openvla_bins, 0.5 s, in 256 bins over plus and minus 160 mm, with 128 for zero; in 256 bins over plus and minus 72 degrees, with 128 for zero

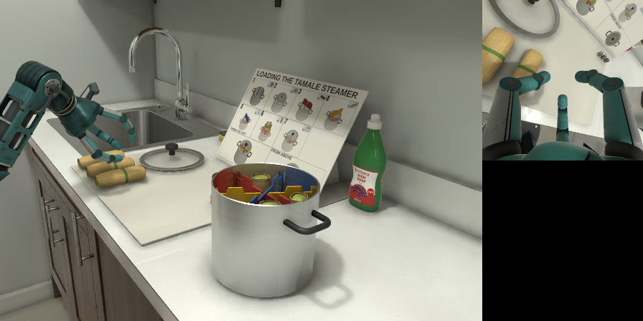R -284 -34 1003, 65 56 52, 56 11 -82, 47, tips 0 -32 152, 28 16 153, -27 16 153. Camera 449, 2 -94 -35

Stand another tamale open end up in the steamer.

80 149 153 120 105 96 81 128 128 128 128 128 128 128 128 128
